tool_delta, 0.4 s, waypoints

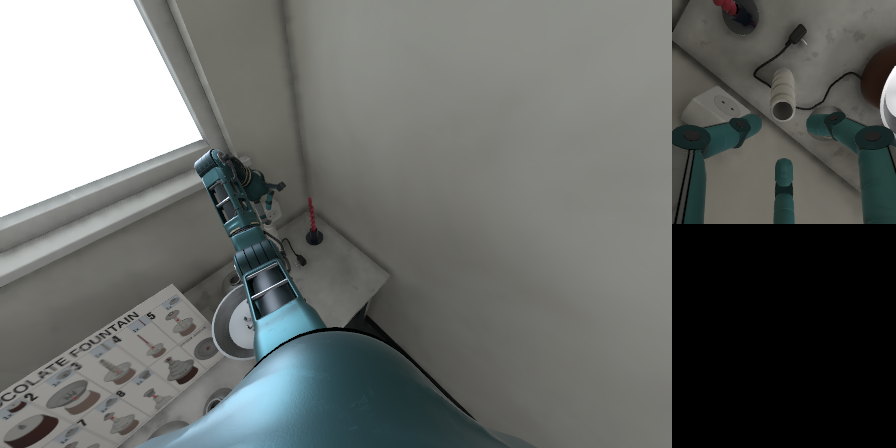R -251 561 500, 0 100 0, -53 0 -85, 49, tips 0 -33 153, 28 16 152, -29 17 152. Base. Head 0 51. Camera 838, 0 78 63, 100 0 0

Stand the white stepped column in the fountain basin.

R507492583500500500501t500500500i500500500m500500500
